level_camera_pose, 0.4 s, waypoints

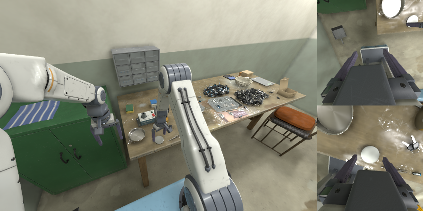R 3 666 505, -4 100 5, 81 0 59, 80. L -221 462 332, 0 100 0, 93 0 37, 80. Camera 1472, 0 62 79, 100 0 0
R501667376496600505581500559080 L445615333500600500593500537080

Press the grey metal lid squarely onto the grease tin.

R501674376496600505581500559080
